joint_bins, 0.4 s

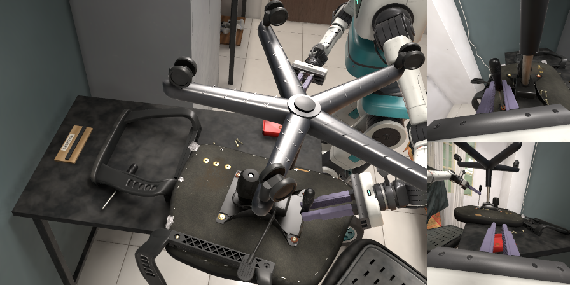R joints 14 23 -73 106 -34 3 -126, 293 187 847, 26 97 0, 97 -26 0, 18. L joints -36 41 87 75 99 -74 -60, 234 776 960, 91 15 -40, 16 -99 0, 21. Torso joints 333. Base. Camera 338 1448 1845, 13 -69 -72, -98 -21 2

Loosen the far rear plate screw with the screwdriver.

128 128 128 128 128 128 128 36 132 130 123 126 126 131 127 0 128 128 128 128
